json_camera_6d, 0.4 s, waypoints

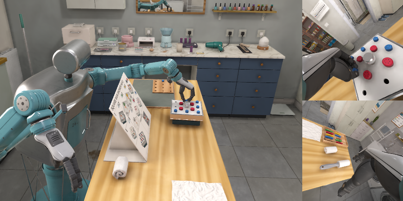R -236 208 740, -1 90 44, 71 32 -63, 96, tips 15 -12 123, 21 106 124, 4 106 125. L 203 -4 1527, 0 90 44, -100 0 0, 8, tips 15 -35 124, 24 -57 125, 5 -59 125. Base. Camera 1588, 1 -90 -44
{"right": {"position": [-0.236, 0.208, 0.740], "rotation": [0.709, -0.305, 0.636, 0.705, 0.318, -0.634], "gripper": 0.096, "thumb": [0.015, -0.012, 0.123], "index": [0.021, 0.106, 0.124], "middle": [0.004, 0.106, 0.125]}, "left": {"position": [0.203, -0.004, 1.527], "rotation": [-0.002, 0.439, -0.898, -1.000, 0.000, 0.002], "gripper": 0.008, "thumb": [0.015, -0.035, 0.124], "index": [0.024, -0.057, 0.125], "middle": [0.005, -0.059, 0.125]}, "base": [0.000, 0.000, 0.000]}

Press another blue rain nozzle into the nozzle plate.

{"right": {"position": [-0.234, 0.208, 0.741], "rotation": [0.709, -0.303, 0.637, 0.705, 0.319, -0.633], "gripper": 0.096, "thumb": [0.015, -0.012, 0.123], "index": [0.021, 0.106, 0.124], "middle": [0.004, 0.106, 0.125]}, "left": {"position": [0.203, 0.013, 1.539], "rotation": [-0.131, 0.438, -0.890, -0.991, -0.062, 0.115], "gripper": 0.000, "thumb": [0.017, -0.059, 0.114], "index": [0.022, -0.048, 0.121], "middle": [0.005, -0.046, 0.119]}, "base": [0.000, 0.000, 0.000]}
